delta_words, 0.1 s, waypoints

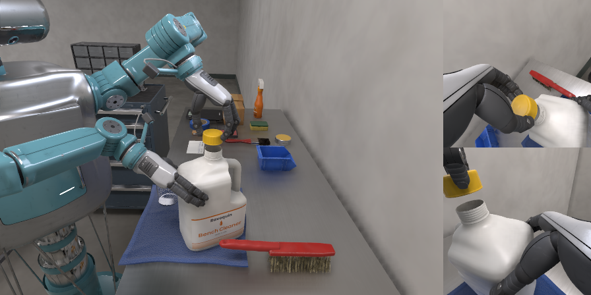R -62 372 500, 63 67 39, 51 1 -86, 96, tips 15 -16 121, 21 108 122, 4 107 125. L -11 240 523, 0 100 0, -97 0 23, 41, tips 16 -17 124, 21 -73 126, 5 -73 125. Camera 1456, 2 47 88, 100 -3 0

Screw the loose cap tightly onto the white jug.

R right 1 down 1 tipnear 1 close 2t497509502i500493502m501490502 L right 2 down 24 ccw 1 close 14t501485497i500508498m500507498
